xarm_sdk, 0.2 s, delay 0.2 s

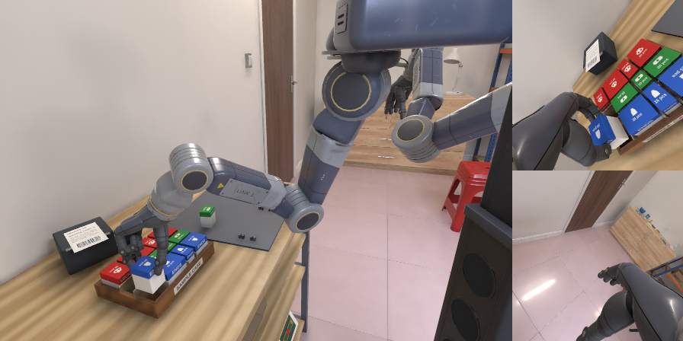R 533 -64 1058, 0 0 -100, 100 0 0, 96, tips 15 -12 123, 21 106 124, 4 106 125, -13 107 122, -28 104 102. L 6 627 884, -25 9 -96, -37 -93 1, 41, tips 15 -17 125, 24 -73 125, 6 -73 126, -10 -42 56, -22 -42 51. Base. Camera -450 377 1259, 93 4 -37, 2 -100 -5
right.set_servo_cartesian([532.6, -64.1, 1058.2, -179.9, 0.2, 90.0])
right.set_gripper_position(850)
right.move_thumb(14.9, -12.0, 123.1)
right.move_index(21.1, 105.6, 124.2)
right.move_middle(3.9, 106.3, 125.3)
right.move_ring(-12.6, 106.7, 121.6)
right.move_little(-28.2, 104.4, 102.2)
left.set_servo_cartesian([6.0, 627.2, 884.1, 179.5, 15.7, -22.0])
left.set_gripper_position(362)
left.move_thumb(15.0, -17.2, 124.6)
left.move_index(23.9, -73.2, 125.1)
left.move_middle(6.2, -72.9, 125.8)
left.move_ring(-10.3, -42.1, 56.1)
left.move_little(-21.7, -41.6, 50.6)
base.move(0.0, 0.0, 0.0)

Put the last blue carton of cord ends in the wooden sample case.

right.set_servo_cartesian([532.7, -64.3, 1058.2, -179.9, 0.1, 90.0])
left.set_servo_cartesian([8.1, 628.0, 875.9, 179.3, 16.3, -22.5])
left.set_gripper_position(230)
left.move_thumb(16.8, -27.1, 122.6)
left.move_index(22.9, -68.9, 124.5)
left.move_middle(6.1, -67.8, 124.6)
left.move_ring(-10.3, -43.0, 56.1)
left.move_little(-21.0, -40.8, 51.0)
base.move(0.0, -0.2, 0.0)
